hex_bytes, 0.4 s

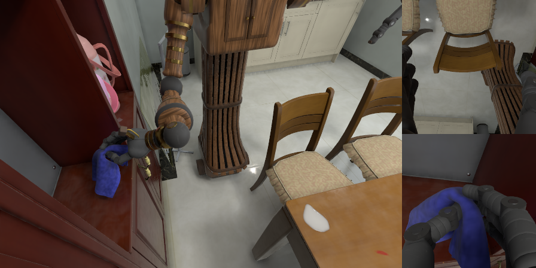R -302 475 378, -95 31 4, -7 -34 94, 6, tips 0 -11 145, 23 2 146, 0 12 148, -23 13 144. L 600 255 636, 0 100 0, -98 0 -22, 126, tips 0 76 145, 23 -74 147, 0 -74 147, -23 -74 147. Camera 1524, -2 74 68, 100 3 0

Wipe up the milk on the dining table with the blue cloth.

800800800800800800FFF800800800800800800800800800800800800800800800800800800000800800800800800800800800800800800800
